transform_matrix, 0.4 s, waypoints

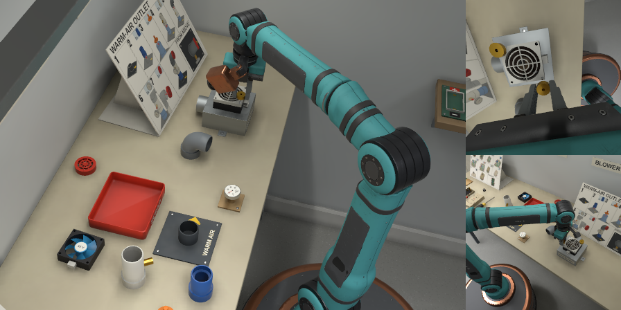R 431 -347 136, 0 0 -100, -100 -10 0, 25. Camera 187 1046 1326, 12 -69 -71, -96 -25 8
matrix: 0.099 -0.995 -0.003 0.431 -0.995 -0.099 0.000 -0.347 0.000 0.003 -1.000 0.136; gripper: 0.025

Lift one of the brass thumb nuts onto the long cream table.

matrix: -0.751 -0.660 -0.002 0.420 -0.660 0.751 -0.003 -0.314 0.003 -0.001 -1.000 0.145; gripper: 0.000
